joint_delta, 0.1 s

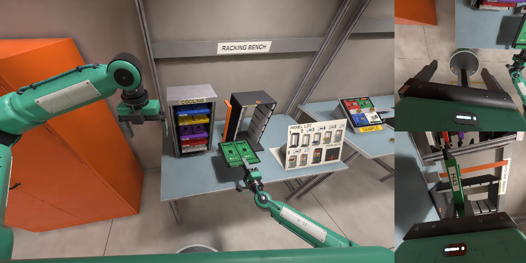R joints -1 48 -41 111 -75 -38 23, 551 -270 912, 99 14 0, 0 0 100, 18. L joints 94 42 -74 118 102 -105 78, 475 159 1211, 0 0 -100, 0 -100 0, 110. Torso joints 733. Base. Camera 138 -3 1529, 73 -2 -68, -3 -100 0

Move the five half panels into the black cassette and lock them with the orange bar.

R491531515447420513627482 L501500500500501499500500 B500500500
